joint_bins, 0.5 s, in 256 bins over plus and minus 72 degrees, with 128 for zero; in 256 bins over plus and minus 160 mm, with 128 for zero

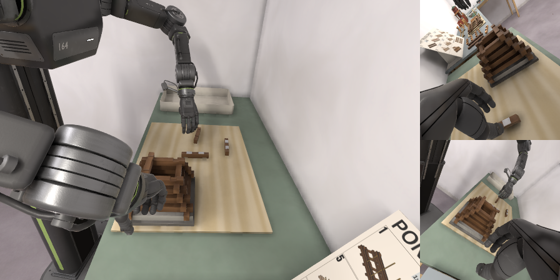R joints 86 78 -108 90 130 -66 -94, 425 -379 242, 0 0 -100, 0 100 0, 28, tips 13 19 105, 18 60 106, 3 59 105, -11 60 102, -23 61 92. L joints 73 53 -113 114 60 -31 6, 393 133 136, -5 9 -99, -40 91 10, 27, tips 13 -20 105, 18 -59 106, 3 -59 105, -11 -59 102, -23 -61 92. Torso joints 930. Base. Camera 557 -619 556, -7 85 -52, 99 13 8

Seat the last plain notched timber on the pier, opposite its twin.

128 128 128 128 128 128 128 86 128 128 128 128 128 128 128 128 128 128 128 128 128 128 128 92 144 155 125 74 122 199 83 128 128 128 128 128 128 128 128 128 128 128 128 128 128 128 128 128 128 128
